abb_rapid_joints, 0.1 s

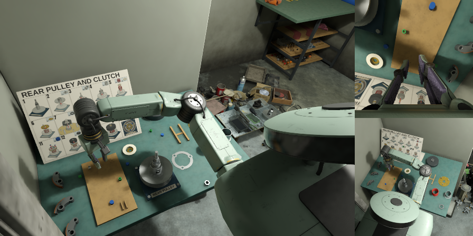R joints 6 102 -79 92 -77 101 -106, 617 349 939, -1 -1 -100, -26 96 0, 23. Torso joints 612. Base. Camera 51 379 1699, 60 -37 -71, -46 -88 7
MoveAbsJ [5.8,102.3,-78.9,92.4,-76.6,100.7,-106.2], vmax, fine, tool0;
g_MoveTo 23.3;
Set_torso [611.7];
Set_base [0.0,0.0,0.0];

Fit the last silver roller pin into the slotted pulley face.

MoveAbsJ [1.5,100.1,-81.5,86.9,-80.0,98.9,-115.8], vmax, fine, tool0;
